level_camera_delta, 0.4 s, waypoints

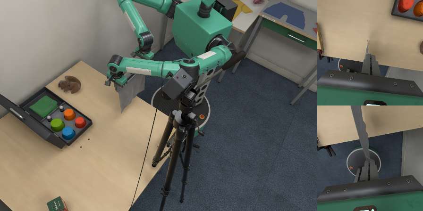R 22 1121 1111, 0 100 0, -82 0 57, 2. L -121 1119 901, 1 100 1, -82 1 57, 2. Base. Camera 1418, 9 81 58, 99 -11 0

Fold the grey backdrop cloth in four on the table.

R501500501501500500498 L500500500500500500498 B500500500
